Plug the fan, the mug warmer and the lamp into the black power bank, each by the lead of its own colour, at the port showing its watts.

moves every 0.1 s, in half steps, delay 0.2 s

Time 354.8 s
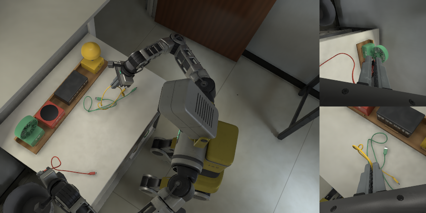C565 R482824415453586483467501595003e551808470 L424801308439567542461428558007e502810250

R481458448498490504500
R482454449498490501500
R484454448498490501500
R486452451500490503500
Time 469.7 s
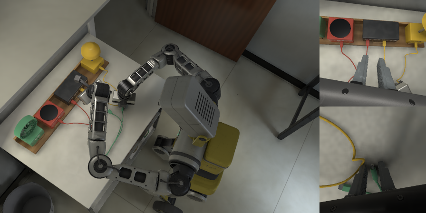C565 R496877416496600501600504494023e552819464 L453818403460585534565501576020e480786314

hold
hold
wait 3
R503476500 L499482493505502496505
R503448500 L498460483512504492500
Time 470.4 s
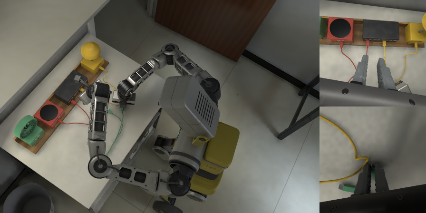C565 R496877416495600501600505494010e552819464 L453818403460585534565501576020e480786314

R497436500500498500500 L497444476516506491497
R496442501498496501500 L498438473515506490500
R487454503498492510500 L498438473516506488500
R477468507497486518500 L498444473516506488500
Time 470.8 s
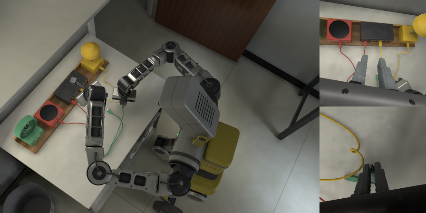C565 R496865416495600501600505495010e551814465 L453808399467583544568489573022e479784306

R470476508494482524500 L498462473516506488500
R467482511492480528500 L497478476515506490500
R467484511494478529500 L499498477515506490500
R465484509494478529500 L499514477515504490500
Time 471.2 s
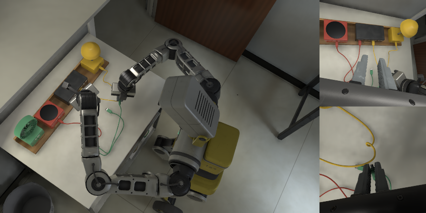C565 R491859417481598496598519505010e553812467 L452799394475580554569476568022e479784300

R464484510492478528500 L499534477515504490500
R465482509492478528500 L498548480513506491500
R460480500492478531500 L500560482513506491500
R454480490492478531500 L500566482513504491500
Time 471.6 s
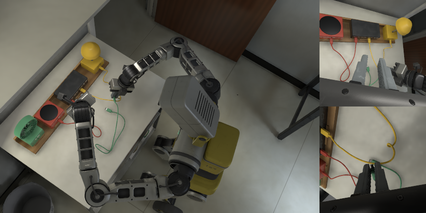C565 R483856420462592487590540520010e560812471 L452804389483575564570463562022e479790291

R445480479494478529500e495504497 L498570480513504491500
R437478467494478529500 L498568480513504491500
R429476453494478529500 L498568480513504491500
R424476444494478529500 L500566484512506492500
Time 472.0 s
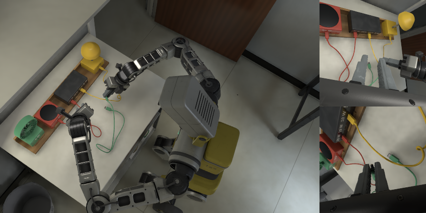C565 R470851415444578473571562532010e561814471 L452820384491568572569451554022e481805280

R422476441494478529500 L499562498510504494500
R423476442492478528500 L498556510509502495500
R435478450493482525500 L499542520
R450482461494486521500 L498528523
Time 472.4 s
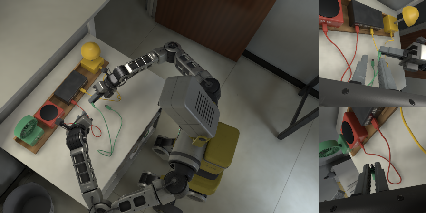C565 R454845403435564459550577540010e550818464 L452833383497563578567444548022e484814277

R473490478 L499514514
hold
R500500500500500500500 L500500500
hold
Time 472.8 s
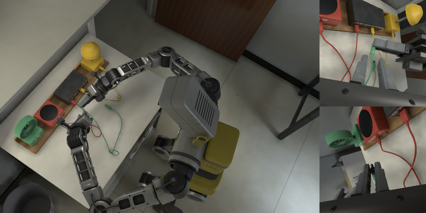C565 R447843398432557453540582540010e546819460 L451837386497562578567443548022e484816279

hold
hold
hold
hold
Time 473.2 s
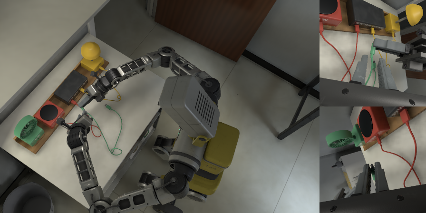C565 R447843398432557453540582540010e546819460 L451837386497562578567444548022e484816279

hold
L499512514
L498524528
L499526530
L500522524
L500518521502500499500
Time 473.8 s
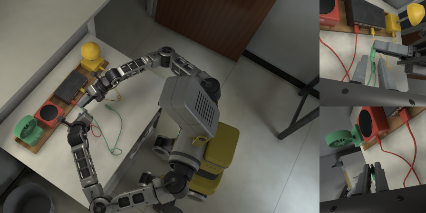C565 R447843398432557453541582540010e546819460 L451841391497562578567444548022e483817283

L499516520
L499510511
hold
hold
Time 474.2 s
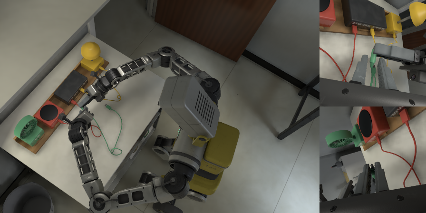C565 R447843398432557453540582540010e546819460 L451844395497562579567443547022e483819287

L500500500500500500479
hold
hold
hold
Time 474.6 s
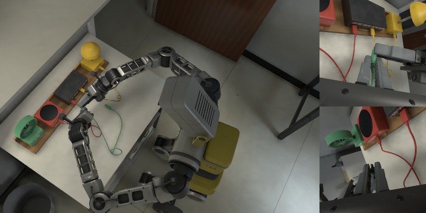C565 R447843398432557453540582541010e546819460 L451844395497562579567443547010e483819287

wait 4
R500500500500500500518
hold
hold
hold
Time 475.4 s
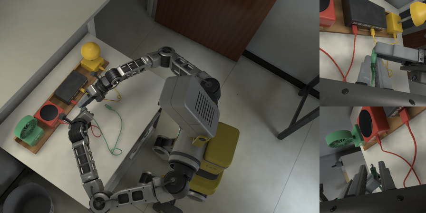C565 R447843398432557453540582541028e546819460 L451844395497562579567443547010e483819287

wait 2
R508494503
R522482513
R530474522
R531476523502498499500
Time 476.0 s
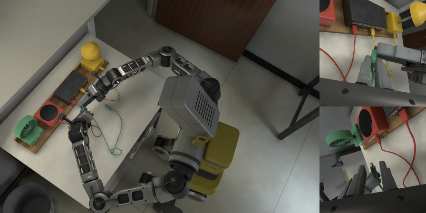C565 R448842398432557453540582541028e547819460 L451844395497562579567443547010e483819287

R528486520507498496500
R524496516515498492500
R522506516522498489500
R522514516528496486500
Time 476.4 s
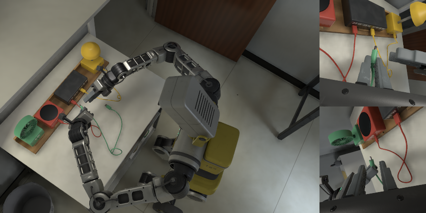C565 R455838404434561456542578545028e552815465 L451844395497562579567443547010e483819287

R522518516532496485500
R523518514534496484500
R526518512532496485500
R528518510532496485500
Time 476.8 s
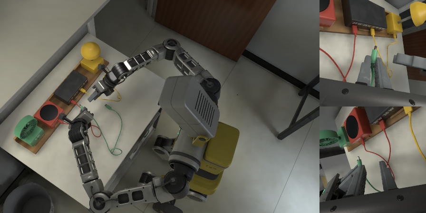C565 R460841407443576470548561563028e549810465 L451844395497562579567443547010e483819287

R529518509531498484500
R534516505531496484500
R536516505534496484500
R536516505534498484500
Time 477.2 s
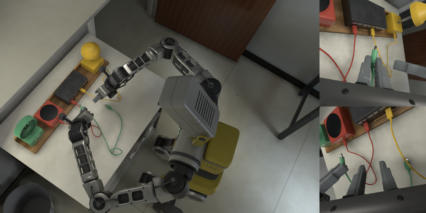C565 R466845409451586486552541575028e547806464 L451844395497562579567443547010e483819287

R535518504532496485500
R534520505529496485500
R530530503525498486500
R524546503521498490500
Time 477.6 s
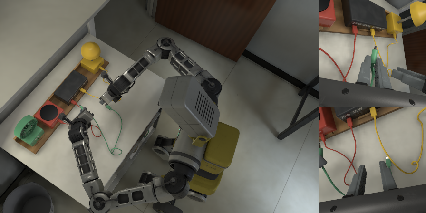C565 R474849410462592507553516583028e542802461 L451844395497562579567443547010e483819287

R515556502513498494500
R508556501507500496500
R503542500
R500520500
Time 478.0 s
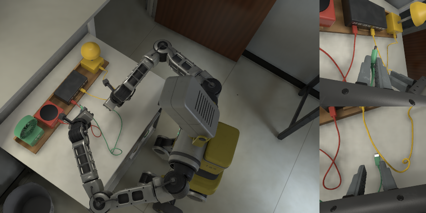C565 R478860410468593519553500585028e539805457 L451844395497562579567443547010e483819287

R500504500
hold
hold
R498520501500504500500
R494540502500510500500
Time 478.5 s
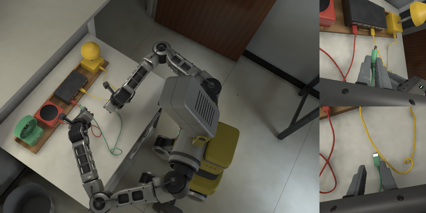C565 R478863410468593520553500585028e539806457 L451844395497562579567443547010e483819287

R489542509500508500500
R486532517
R489526521
R490524516
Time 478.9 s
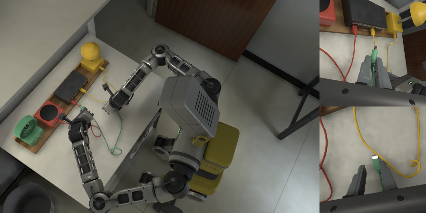C565 R476871412469593521557500582028e539810456 L451844395497562579567443547010e483819287

R494522511
R497520505
R498512501
hold
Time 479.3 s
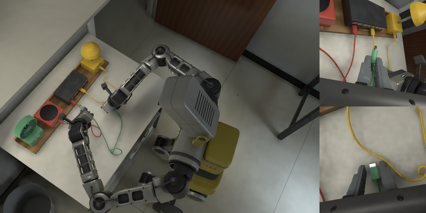C565 R475875415469593521557500582028e539812456 L451844395497562579567443547010e483819287

R500500500
R500500500500500500472
hold
hold
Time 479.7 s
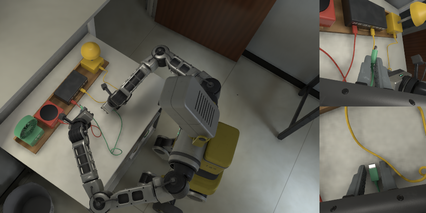C565 R475876415469593521557500582016e540812456 L451844395497562579567443547010e483819287

hold
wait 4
R504476489 L479500489494496502500
R506454479 L458500476488492508500
R503442476 L446500465485488510500
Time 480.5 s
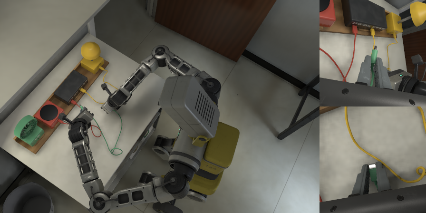C565 R475876415469593521557500582015e539812456 L451844394497562578567443548010e483819287

R498440480 L436504460484486512500
R493442483497500500500 L433504457481486511500
R490446485494500502500 L436504455481486511500
R484454490487496509500 L442502452482486513500
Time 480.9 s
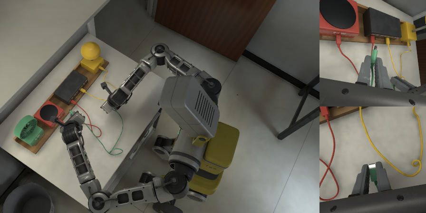C565 R475861409469593520557501582015e537806455 L436845386484571568566456561010e481814286

R478460496476492513500 L448502450482486513500
R476460500472490514500 L457502447481486511500
R474462501470490518500 L461500444481486511500
R472462495470490518500 L469502440481486511500
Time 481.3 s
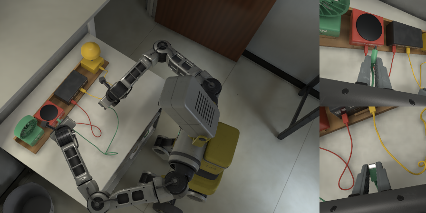C565 R470852408461592505552518584015e540804459 L425845375470578555562472573010e481810284

R470460489469488516500 L474500437482486513500
R466456479469488516500 L477500435482486513500
R461452470469490519500 L479500436481488511500
R456450456469490519500 L480504446482490510500
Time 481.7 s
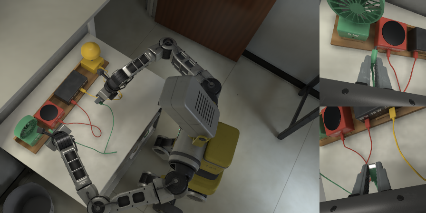C565 R464843406450584481541543580015e546806463 L418845361457581541556488582010e482807279

R453450446469490516500 L480510462488490508500
R452448439469490516500 L478522487493494504500
R452448439470490518500 L474532507
R458454449475492517500 L476534515
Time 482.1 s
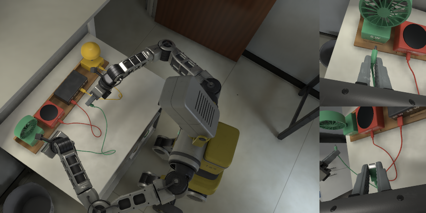C565 R455833396443572461530563572015e544807461 L414847353451582530550499586010e483806277

R469464461481494511500 L481528514501500502500
R484480479490496506500 L489514509
R495494494
R500500500498500501500 L500500500
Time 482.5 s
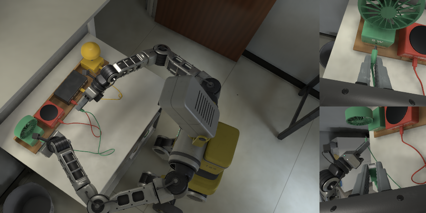C565 R447824386439558446519576562015e538810456 L410854355450582530551500586010e481809282

hold
hold
L498526501
L497552505
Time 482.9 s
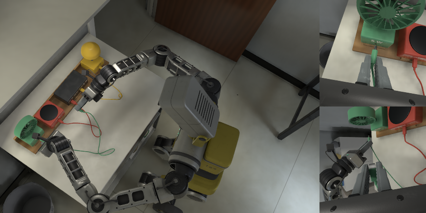C565 R447824386438557446518577561015e538810455 L410854356450581530551500586010e481809282

R500500500 L496564511
L496562511
L492548509
L488530511
